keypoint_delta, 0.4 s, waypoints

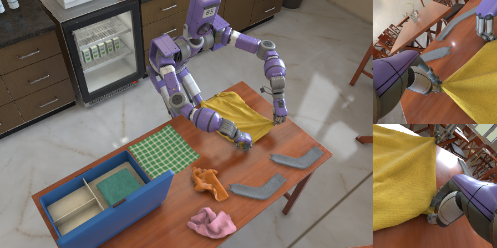R 349 1470 1082, 3 100 0, 99 -3 15, 17, tips 15 30 124, 21 62 125, 4 62 125, -12 60 122. L 542 1412 1209, 2 100 -9, -21 9 97, 0, tips 15 -42 125, 23 -53 127, 5 -46 124, -12 -47 121. Base. Camera 1486, 3 77 64, 100 -3 0

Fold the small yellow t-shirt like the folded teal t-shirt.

R500502500512499502489500498t500506500i500493500m500494500r500490500 L500500500t505465482i496523490m500507497r500500500
